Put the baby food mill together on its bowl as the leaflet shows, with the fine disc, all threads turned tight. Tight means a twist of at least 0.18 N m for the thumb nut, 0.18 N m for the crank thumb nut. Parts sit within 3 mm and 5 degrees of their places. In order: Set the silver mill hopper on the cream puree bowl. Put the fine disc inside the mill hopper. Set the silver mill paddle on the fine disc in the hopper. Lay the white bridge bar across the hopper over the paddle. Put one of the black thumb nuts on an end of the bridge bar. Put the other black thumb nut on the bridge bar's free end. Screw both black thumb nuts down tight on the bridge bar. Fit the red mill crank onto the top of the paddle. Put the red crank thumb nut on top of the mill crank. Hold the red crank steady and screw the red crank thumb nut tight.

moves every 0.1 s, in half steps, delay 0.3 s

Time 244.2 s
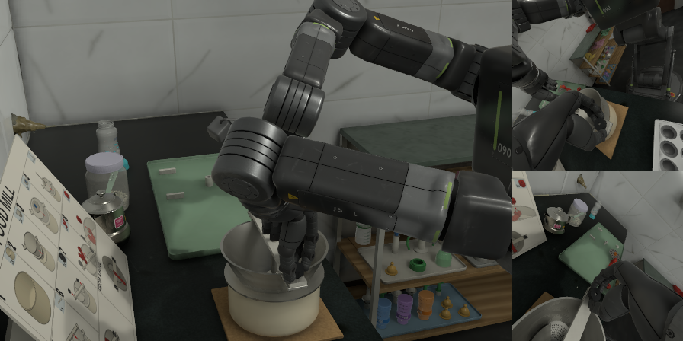C524 R499610460500600500466500594018t515529624i524562626m507562625r490543556l478542550e533546508 L512610413500600500460500408018t514471624i524438625m506437625r490457556l478458551e571570371

R502498502498498500500m500501500 L502496504500498502500t500501500
R502498502498476500500t500498500i500501500m500502500 L502496502500474500500t500501500i500498500m500498500
R502498502500446500500t500498500i500502500m500502500 L502498502500446500500t500501500i500498500m500497500
R502498502500420500500t500496500i500504500m500504500e498476552 L502498502500420500500t500503499i500496500m500496500e558496438
R502496502500402500500t500494500i500507500m500508500r500498504l500498504 L502498500500402500500t500506500i500493500m500494500r500502504l500501504
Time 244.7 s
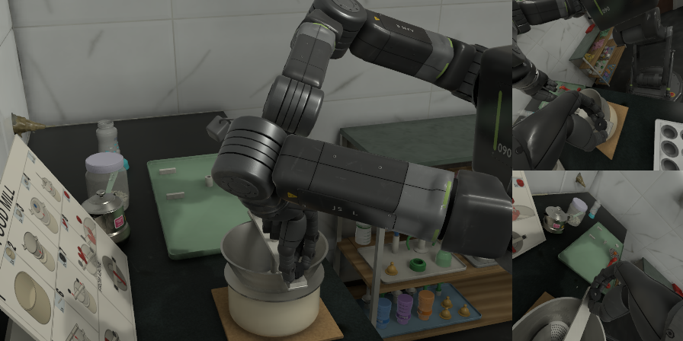C524 R499610460500600500466500594021t515528624i524564626m507564626r490543556l478542550e533546508 L512609413500600500461500408022t515474625i524437626m506436625r490457556l478458551e571570371

R502496504500394500500t500496500m500506499l500499503 L502496500500394500500r500501504l500501503
R502498504500396500500r500498507l501498506e499492590 L502498502500394500500t500502500r500502507l501502506e564474450
R500498504498404500500r500499504l501499503 L502498504500402502500t501499500r500500504l500500503e554454466
R500498502498414500500r500500504l500500502 L502498504500412502500r500500503l500500503
R500498502498418500500m500499500r500500502l500500502 L502498502502416500500r500500502l500500502
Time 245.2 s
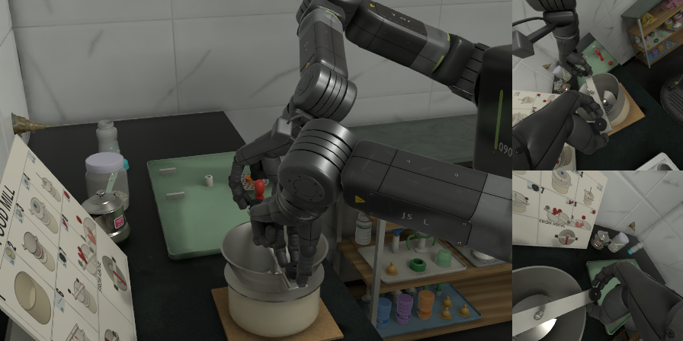C524 R499610460500600500413500549034t515522624i524571626m507571626r490542559l478540553e533541524 L512610413501600499530499405034t514479624i524430626m506430625r490458559l478459554e585569357

R500498502498418500500r500500502e505522576 L500498502502418500500r500500502
R500498504500418500500r500500502 L502498502500418500500e496450516
R502498504500418500500l500500502 L502496502500418500500r500501501l501500501
R502498502498420500500r500499501 L502496502500416502500r500501501e474458532
R500500502498422498500 L500498502500418500500
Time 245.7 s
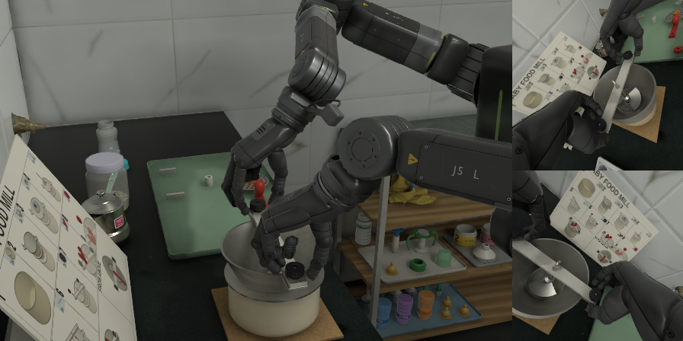C524 R499610460500600500407500462035t515522624i524572626m507571625r490541565l478539558e533544545 L512610413501600500593499464034t515478624i524429626m506429625r490459565l478460558e594558352

R498498502498422498500l501500500 L500498502500420500500l500501501
R498498502498422500500e490562512 L500500500498422500500
R500498500500420500500e480584494 L502498500498420498500
R502498500500412500500e476596474 L502498502500412498500
R502500502500404500500 L502498502500402500500e442488574
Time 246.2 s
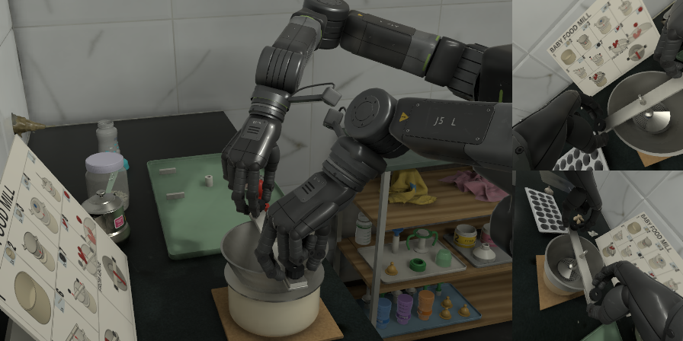C524 R499610460500600500457500410035t515522624i524572626m507571625r490540566l479539559e534553556 L511610413500600501593500536034t515478624i524429626m506429625r490460566l479461560e587548361

R502500502500396500500 L504498500500396498500
R502496498500394500500 L504498500500396498500e449496580
R504498496500410500500 L504502500500412498500e462490572
R504498498500430502500 L504498500500430500500
R504498500500452502500e496492448 L504496502500450500500
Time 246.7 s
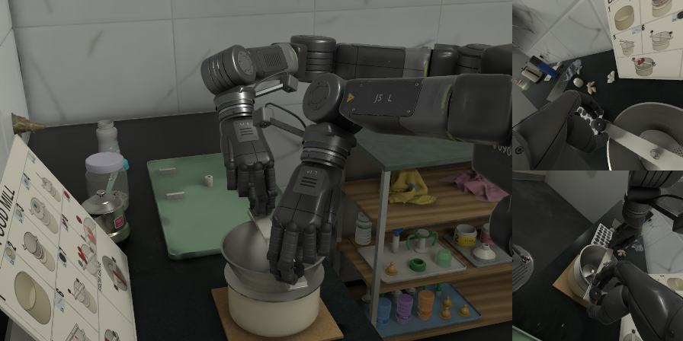C524 R499610461500600500539500408035t515522624i524572626m507571625r490540566l479539559e528571548 L511609413500600500534500594034t515478624i524429626m506429625r490460566l479461560e573545377

R504498500502468500500 L504498502500468498500
R502498500502484500500 L504498500500484498500
hold
L502498500
hold
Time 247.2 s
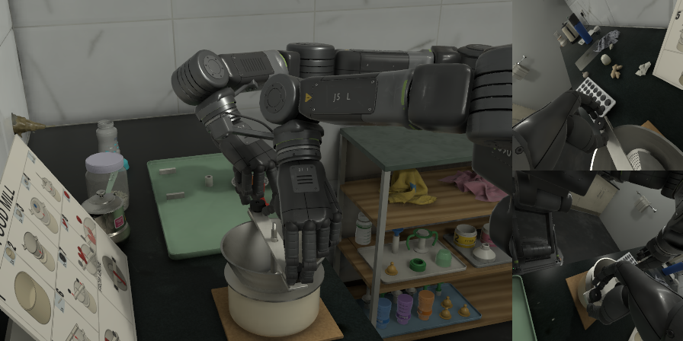C524 R499610460500600500577500437035t515522624i524572626m507571625r490540566l479539559e526571531 L511609413500600500486500599034t515478624i524429626m506429625r490460566l479461560e567545389

hold
hold
L502500498
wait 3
Rt500505500i499493499m500495500 L502498498500502500500t500495500i500506500m500505500
R502496498500502502500t500511500m500490500 L502498496t500490500m500510500
Ri500494500m500496500 L502498498500502502500t500495500i500506500m500505500
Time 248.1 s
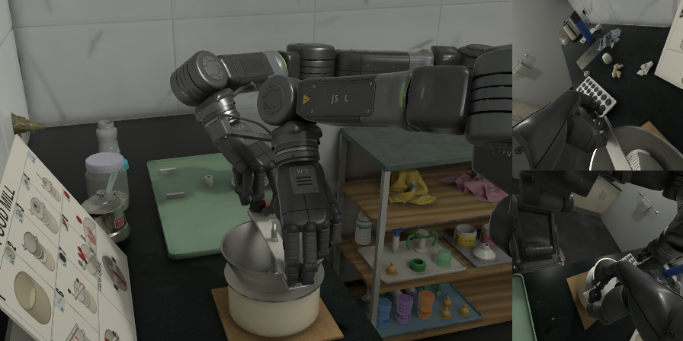C524 R499610460500600500579500439035t515522624i524572626m507571625r490540566l479539559e526571530 L511610413500600500484500599034t515478624i524429626m506429625r490460566l479461560e566545390

R502498500500502500500t500504500i500496500m500495500 Lt500496500i500506500m500505500
Rt500500499i500498500m499499500 Lt500497499i499502499m500501499l500500499
Rt501505498m499496499 Lt500492497i499503498m500503498r500500498l500499498
Rt501511497i499497499m499495498r500500497l500500498 Lt501487496i499505498m500505497r500500497l501500497
R502498500500504500500t501514496i499495498m500494497 L502498500500504500500t501492498i500503499m500503499r500500497l501499497
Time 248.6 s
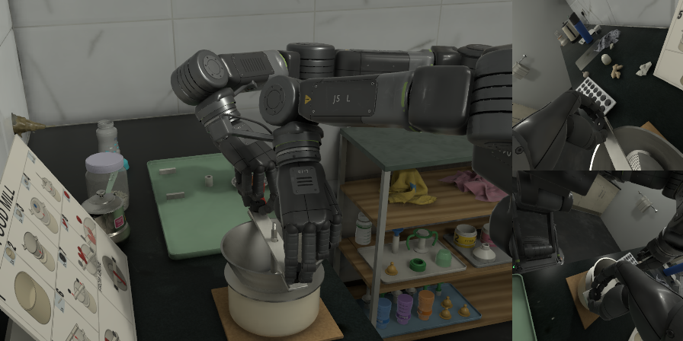C524 R499610460500600500578500438021t515528625i524564625m507564626r490540566l479539559e526571531 L511610413500600500485500599021t515472625i524437626m506436626r490460566l479461560e567545389

R502498500500526500500r500500497l501500497 L504496498500526500500m500504499r500500497
R504498500500554500500t501513497m500494498r500500497 L504496498500554500500r500500497l501500498
R504496500500580502500r500500497l501500498e511494582 L502496498500580500500r500500497l500500498e534482454
R502498500500596502500r500500497l500500498 L502496500500596500500t499492498r500500497l500500498
R502498500498600500500r500500497l500500498e521476582 L502496498500600500500e550492432
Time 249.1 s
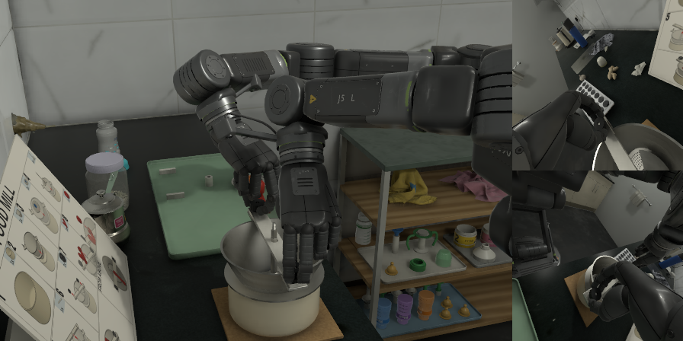C524 R499610460500600501569500428018t515530624i523564625m506564625r490540563l479539557e526571533 L511610413500600500498500600019t516471624i524437625m506436625r490460562l479460556e568545388

R502496498498600500500e522456566 L502498498500600500500t499490497i499504499r500499498l500499498
R502496498500594500500r500501498l500501498 L502498498502592500500t499489497i499505499m500505498r500499498l500499498
R502498498498588500500 L502498498502586502500t499488497e552514438
R502498498498582500500 L502498498502582502500i499506499m500506498r499499499l500499499
R502498500500582500500r499501499l500501499e508446488 L502496500500584500500t498488497l500499499
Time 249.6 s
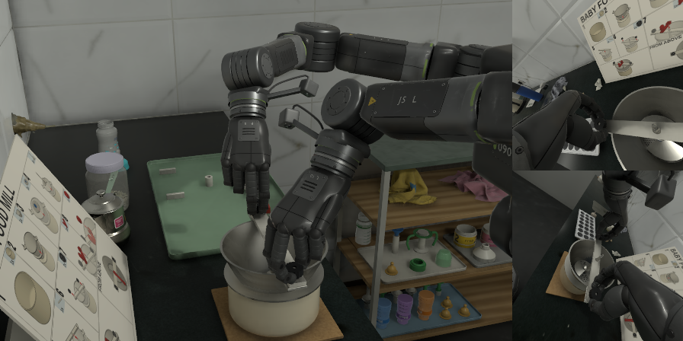C524 R499610460500600501490501400018t514531624i524564625m506564625r491540559l479539554e530566553 L511610413501600500575500566019t516470624i524437625m506436625r490459558l479460553e579542372

R502498498500584500500 L502498498500582500500r500499499
R502498500500584500500e500456460 L502498498502582500500
R502498500500582500500m500493497r500501499l500501499 L502498498502580500500
R502498500500580500500 L500496498502578500500r499499499
R502498500500582500500e494474434 L500496500502580500500
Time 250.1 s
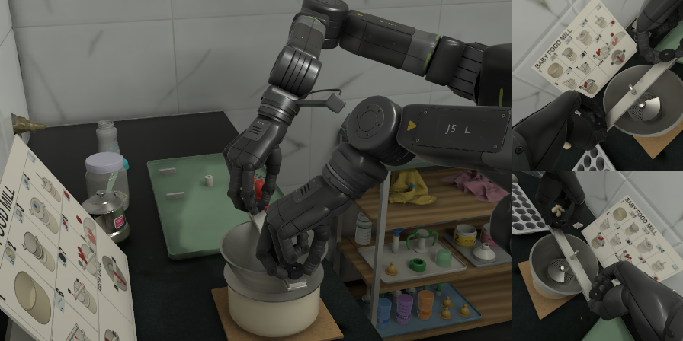C524 R499610460500600500424500435018t514531624i523564625m506564625r490541557l478541552e533553554 L512610413501600499600499496018t516470624i524437625m507436625r490458556l478458551e591547358

R500498500500580500500r500502499 L500498500502580500500e488572490
R500498500502582500500 L500498500502582500500e472592500
R502498500500592500500 L502500498502590498500
R502498502500600500500 L502498500500598500500
R502498502500604500500e501508406 L502498502500604500500
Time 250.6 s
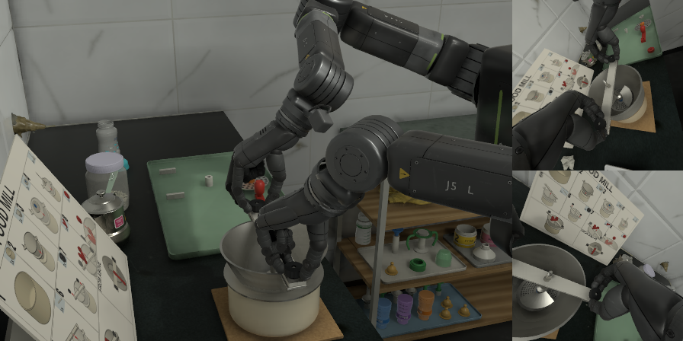C524 R499610460500600500400500502018t514530624i523564625m506564625r490543556l478542551e532545539 L512610413500600499571499430018t516470624i524437625m507436625r489458556l478458551e593559352

R502498502500602498500 L502498502500602500500
R502498502500586500500 L502496502500586498500
R502498502502566500500e508506446 L502496504500568498500e452490556
R502498504502546500500e512492458 L502498504500548500500t499494499i499504499m499506498r500499500
R502496502500530500500 L502498504498532500500t499494498
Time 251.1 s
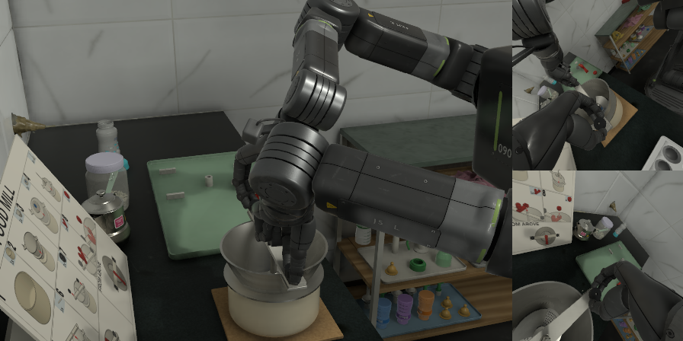C524 R499610460500600499433501574018t514530624i523564625m506564625r490543556l478542551e531546517 L511610412499600500499500400018t515469624i524436626m507436625r489458556l478458551e579572362

R502498502500514500500 Lt499493498
L502496502498504500500m500505498
hold
hold
L502498502
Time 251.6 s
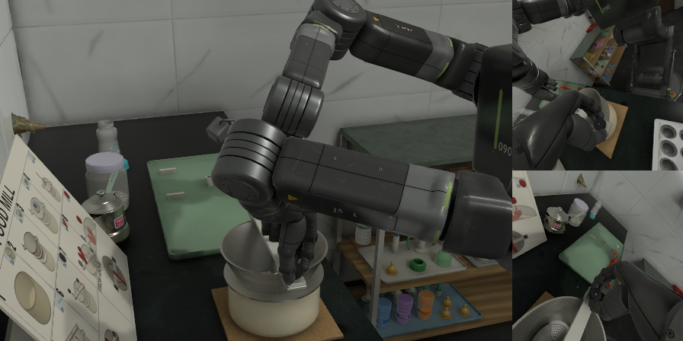C524 R499610460500600500467500594018t514530624i523564625m506564625r490543556l478542551e533546508 L511610412500600500460500408019t515471624i523437625m506437625r490457556l478458551e571570371

hold
R502498504
L502498504
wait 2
R502498504500504500500t502509497i499497499m500495498 L502496504500502500500t499494498i500502499m500503499
Rt500503500i500499500m500498500 L502496504500504500500t500498500i500501500m500501500
Rt500499500i500501500m500501500 Lt500501500i500499500m500499500
R502496502498498500500t500499500i500502500m500502500 L502498502500496500500t500501500i500498500m500498500
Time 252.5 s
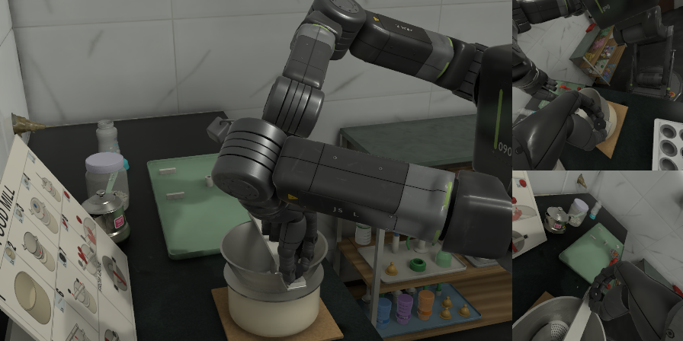C524 R499610460500600500466500594018t514530624i523564625m506564625r490543556l478542551e533546508 L511610412500600500460500408019t515471624i523437625m506437625r490457556l478458551e571570371

R502498502498476500500t500499500i500502500m500502500 L502498502500474500500t500502500i500498500m500498500
R500498502500446500500t500498500i500503500m500502500e500482534 L502498502500448500500t500502500i500497500m500497500
R502498502500418500500t500494500i500505500m500505500r500499502l500499501 L502498502500420500500t500505500i500493500m500495500r500501502l500501501e556498438
R502496502500402500500t501493500m500505500r500498504l500498503 L504498500500402500500t500504500i500494500m500495500r500503503l501502503
R504496504500396500500t501494500r500496505l501498506 L504494502500394502500r501503504l501502505
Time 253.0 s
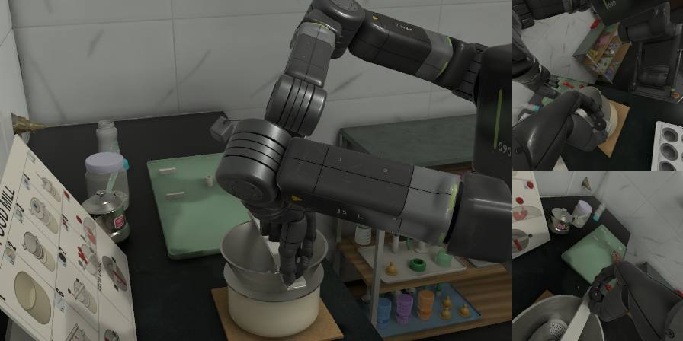C524 R499610460500600500457501590023t514528624i524566625m507566625r490543556l478542551e533546510 L511610413500600500471500404024t515473624i524435625m506434625r490457556l478458551e572570370

R502498504500396500500t501498500r500499506l500499504e499492590 L502498504500394502500r500501506l500500504e564472450
R500498504498404500500t500501500r500500504l500500502 L500496504502404502500r500500505l500500503e552452468
R500498502498412500500r500501503l500500502 L500496502502412502500r500501503
R502498502498416500500r500500502 L502498502502416500500r500500502l500500502
R500500502498418500500r500500502e505522574 L502498502500416500500r500500502
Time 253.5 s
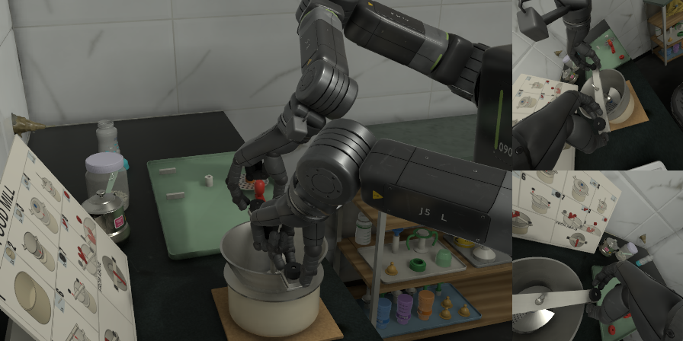C524 R499610460501600501405500532035t515521624i523571625m507571625r490540561l478540556e532541528 L512610413501600499548499412034t515477624i524429625m506429625r490460561l478460556e588567354

R500500502498418500500l500500501 L502498502500416500500e498450514
R502498502500418500500r500500501 L502496504500418500500l501500501
R500498504500420500500l501500501 L500498502500418500500e472462532
R500498502498420500500 L500498502500418500500
R500498502498422498500l501499501 L500498500500420500500l500501501
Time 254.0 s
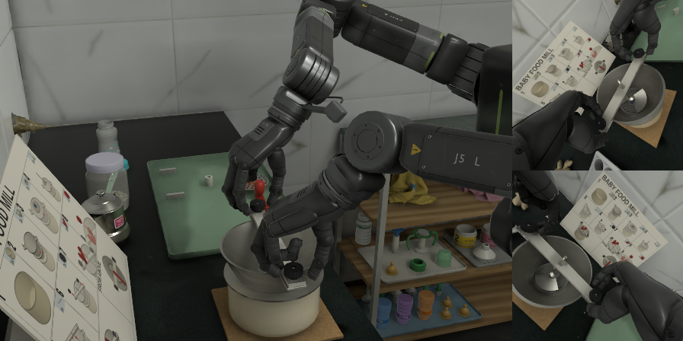C524 R499610460500600501414500448034t515522625i523571625m507571625r490541565l478540558e534545548 L512610413501600500598499479034t515478624i524429625m506429625r490460565l478460558e593555353

R500498500498422500500e490558512 L502496502500420500500
R500498500500420500500e482582498 L502498502500418500500
R500498502500412500500e476596474 L502498502498412498500
R500500502500404500500 L502500500500404498500
R502500500500398500500 L502498500500398498500e445494576
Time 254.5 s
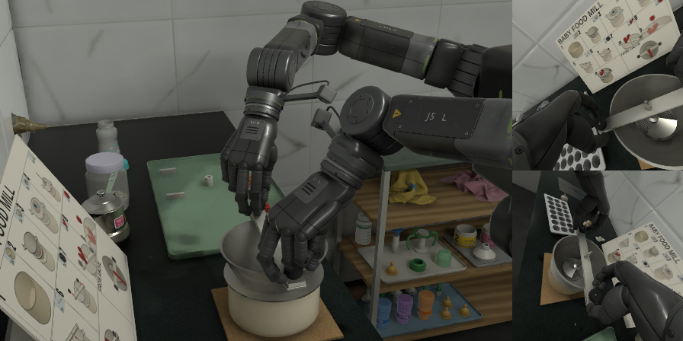C524 R499610460500600500470500405034t515522625i523571625m507571625r490541566l479539559e533556556 L511610413500600501587500549034t515478624i524429625m506429625r490460566l479461560e585547363

R504498498500396500500 L504500500500396498500e449492582
R504496498500410500500 L504498502500410498500e461490574
R504498498500430500500 L504498502500430498500
R504498500500452502500 L504496502500452500500
R502498500502468502500e498490460 L504500500500468500500
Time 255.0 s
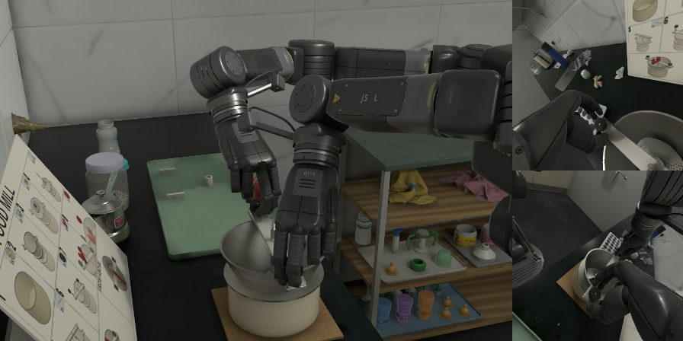C524 R499610461500600500547500412034t515522625i523571625m507571625r490541566l479539560e527572543 L511610413500600500525500597034t515478624i524429625m506429625r490460566l478461560e571544381

R502498500502482502500 L504498500500484500500
hold
R502498500
hold
L502498500500500500500
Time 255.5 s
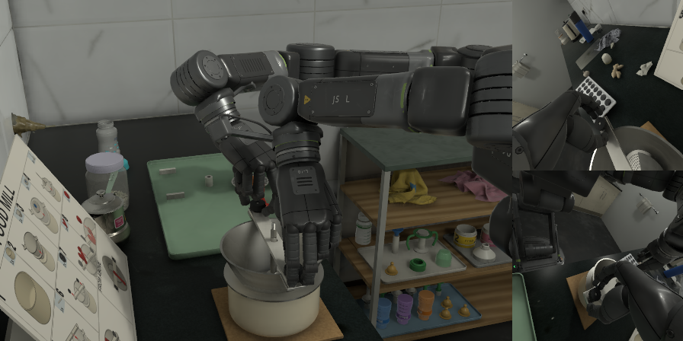C524 R499610460500600500579500439034t515522625i523571625m507571625r490541566l479539560e526571531 L511610413500600500484500599034t515478624i524429625m506429625r490460566l478461560e567545389

hold
L502500498
R504498498
L502498498
hold
R502498500
hold
R502498500500502500500t500506500i500496501m500495500 Lt500495500i500505500m501505500
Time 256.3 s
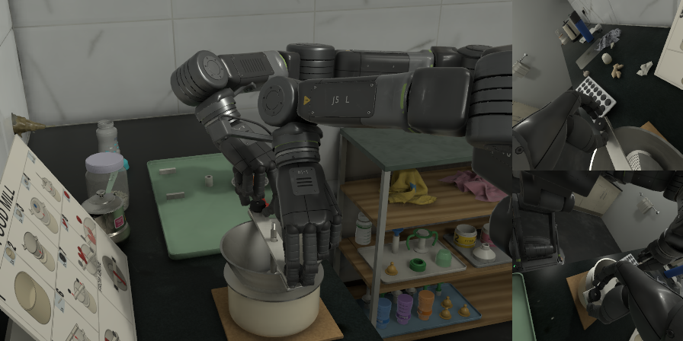C524 R499610460500600500579500439034t515522625i523571625m507571625r490541566l479539560e526571530 L511610413500600500484500599034t515478624i524429625m506429625r490460566l478461560e567546389

R502498500500504500500i500491501 L500498500500502500500
Rt500505500i500496500m500495500 L500498500500504500500t500495500i500505500m500505500
Rt500505500i500494500m500495500 Lt500495500i500505500m500505500
Rt500505500i500498500m500495500 Li500505500m500505500
Rt500504499i500496499m500499499 Lt500499500i500501500m500501500
Rt501508497i499494498m500498498r500500497l500500498 Lt501494498i500502499m500502498r500500499l500500499
Rt501509497 Lt501488496i499504498m499504497r500500497l501500497
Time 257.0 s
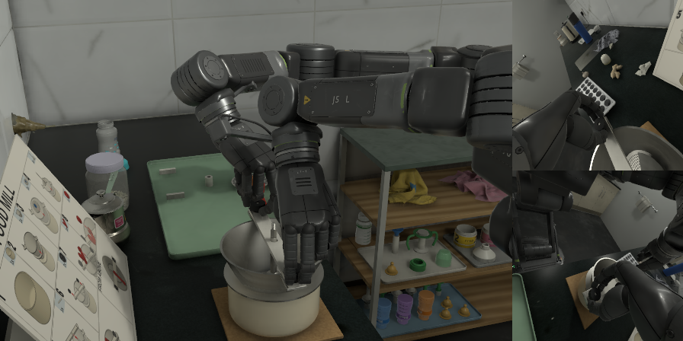C524 R499610460500600500578500438022t515528625i524565626m507565625r490541566l479539560e526571531 L511610413500600500486500599022t515472625i524435626m506435625r490460566l478461560e567546389

R504498500500514500500r500500497l501500497 L502498500500514500500t501486496i499505498m499505497
R504496500500540500500t501510498i499493498m499496499r500500497 L502498500500538500500i499506498m500506498r500500497l501499497
R502496500500568500500l501501497e506496568 L504496500500566500500r500500497l501499497e526480464
R502496502500590500500r500500497 L504496500500590500500
R502496502500602500500t502511497i499493498m500496499r500500497l500500498 L504496498500602500500t500490498i499505499r500500497l500500498
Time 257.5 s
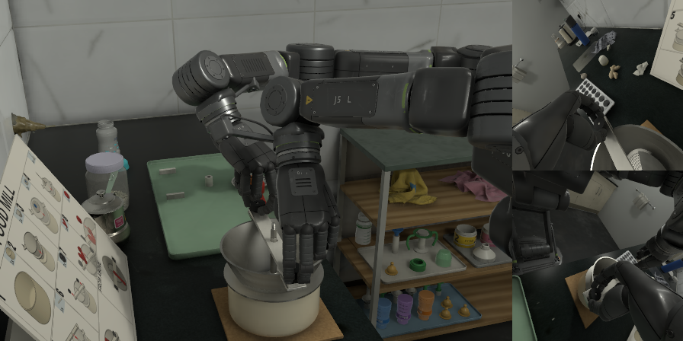C524 R499610460500600500573500432019t515529624i524563626m507564625r490541563l479539557e526571532 L511610413500600500493500600019t515470624i523437625m506436624r490460563l479461557e567545388

R502498500498604500500t502512497i499492498l500500498e523464576 L502498498500604500500t500489497i499506499l500500498e554496428
R502496498498598502500t503513496m500495498r499501497l500500498e526426558 L502498498500600502500t499488496r500499497l500500498
R504496498498588502500l500501498 L502496498500590502500l500499498
R504498498500580500500i498492497e522410504 L502498498502580500500
R502498500500580498500r500501499l500501499 L500498500502576500500
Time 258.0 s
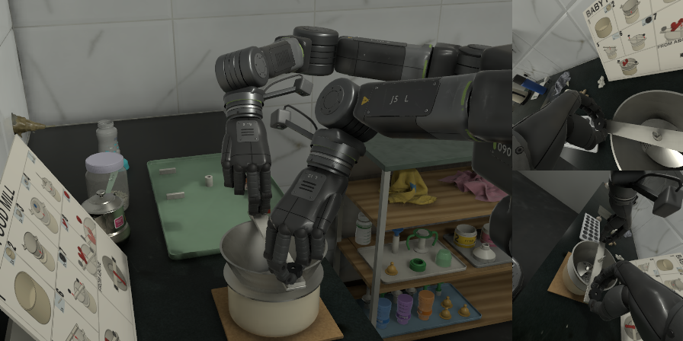C524 R499610460500600501498501400018t514530624i524563626m506563625r491540559l479540553e530567552 L511610413501600500570500572019t516470624i523437625m506437625r490460559l479460553e577542374

R500496500500578500500e516426474 L502496500502576502500t500488497r499499499l500499499
R502496500498576500500 L502498500500576502500
R502496500500578500500r500502499l500501499e506454456 L502498500500576500500
R502496500500580500500 L502496500502578500500r500498499
R502496500500582500500e502464434 L502496500502580500500
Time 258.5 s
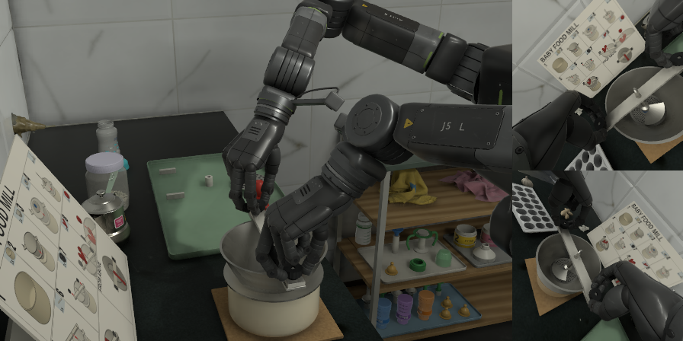C524 R499610460500600500432500426018t514530624i524563625m506563625r490542556l478541551e535546554 L511610413500600500600500507018t515470624i524437625m506437625r490459557l478459551e589547359

R502496500500582500500 L500498500500580502500e496552486
R502496500502582500500 L500496502500580502500e482574494
R502498500500586500500 L502498500500586500500e470586504
R502498500500594500500 L504498500500594500500
R502498500500600500500 L502498502500602500500
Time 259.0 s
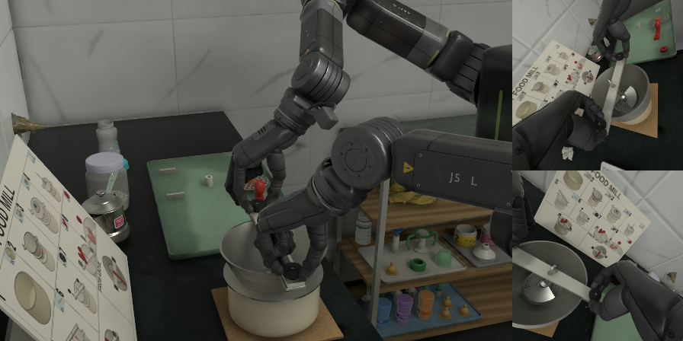C524 R499610460500600500401500490018t514530624i524563625m506563625r490544556l478542550e536536540 L511610413500600500580500440018t515470624i524437625m506437625r490457556l478458551e593556353

R502498502502606498500e501514404 L502498502498606502500
R502498502500600498500 L502498502500600502500
R504496502500584498500t504514497i498492498 L502498502500582500500
R506498502500562498500 L502498504498562500500e452490552
R504496502500544498500 L502496504498544500500
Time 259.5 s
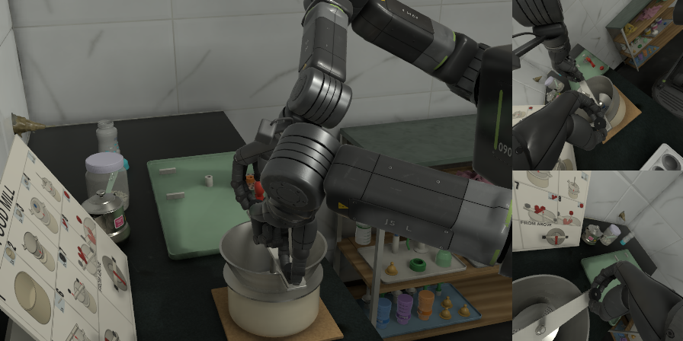C524 R499610460500600500429500570018t514530624i524563625m506563625r490544556l478542550e536536517 L511610412500600500504500400018t516470624i524436626m506436625r490457556l478458551e582571360

R504498502500528500500 L502496502498528500500
L502496502498514500500
R502498502500504500500 Lt498489497
hold
hold
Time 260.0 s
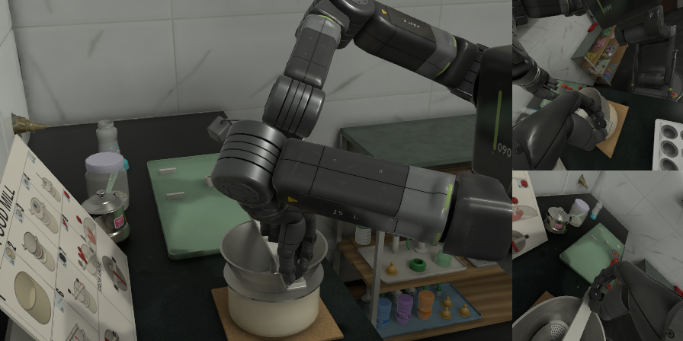C524 R499610460500600500466500594018t514530625i523563626m506563625r490544556l478542550e536541507 L511610412500600500460500408018t516470624i524437626m506436625r490457556l478458551e571570371

hold
hold
R502498504 L502496504
hold
L502496504
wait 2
R500496504500502500500t503508498i499494499m500497500 L502496504500502500500t499493498i500504499m500503499
R500496502500504500500t501501500i500499500m500499500 L502496504500504500500t500499500i500501500m500501500
R502498502t500499500i500501500m500501500 Lt500501500i500499500m500499500
R502498502500496500500t500499500i500502500 L502496502500500500500t500501500i500498500m500498500
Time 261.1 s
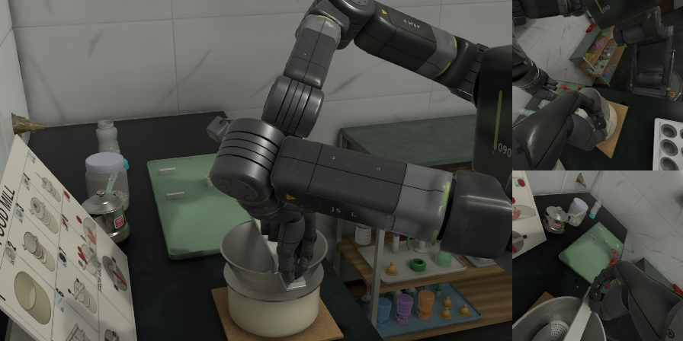C524 R499610460500600500467500594018t514530625i523563626m506563625r490544556l478542550e536541507 L511610413500600500460500408019t515470624i524437625m506437625r490457556l478458551e571570372

R502498502500470500500t500498500i500502500m500502500e504484512 L502496502500490500500t499502500i500498500m500498500
R502498502500440500500t500498500i500503500m500503500 L502498502500478500500t500502500i500497500m500497500
R502498504500412500500t501493500i500507500m500508500r500498502l500499502 L502498502500466502500t500505500i500494500m500495500r500502502l500501502
R502498504500392500500m500506500r500499504l500499503e487494592 L502498502500458500500t500504500m500495500r500501504l500501503
R502498502500382500500i500503500m500503500r500498507l501498506 L502498502500456500500r500503505l501502506
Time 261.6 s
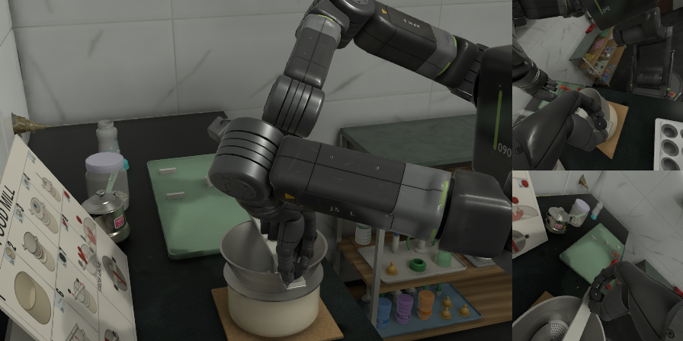C524 R499610460500600500465500594022t514528625i524565626m506565625r490544556l478542550e536540507 L511610413500600500459500409023t516472625i524435626m506435625r490457556l478458551e571570372

R502498502498378500500t500499500l501499503 L502498502500456500500r500501506l500501504e534494466
R502498502498380500500i500500499r500500504 L502498502500456500500r500500504l500500503
R502496502498382500500t500501500i500500499r500500502l500500502e503524614 L502496502500456500500r500499503l500500502
R502498502498392500500r500500502 L502498502500460500500r500500502
R500498504498402500500 L502498500500464502500r500500502
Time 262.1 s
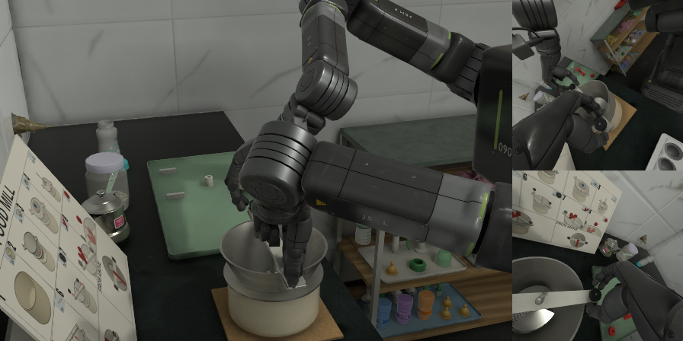C524 R499610460501600501402500520035t515521625i524572626m506572625r490541562l479540556e534538530 L511610413500600500496500400033t515477624i524429626m506429625r490460561l478460556e578570363

R500500502498412500500r500499501l500500502 L502498500500468502500l501500501
R500498502498420500500r500499501e498538538 L502498500500470500500r500500501
R500498500498424500500r500499501 L502498500502472500500
R500498500498424500500e482574516 L502498500502472500500l500501501
R500498500500420500500l501499501e476602500 L502498500500472500500e516484490
